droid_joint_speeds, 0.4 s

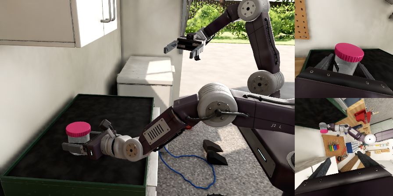R joints 47 16 112 73 99 48, 414 -202 343, 48 87 -14, -88 48 -4, 100. L joints -6 73 64 148 37 18, 768 34 67, 88 -40 -24, -43 -90 -5, 79. Torso joints 734. Camera 485 642 515, 5 -91 -41, -100 -7 2

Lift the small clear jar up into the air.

[-0.74, -0.14, -0.01, 0.06, -1.02, 0.90, 0.09, -0.02, -0.40, 0.71, 0.03, 0.50, -0.74, 0.37, 0.000]
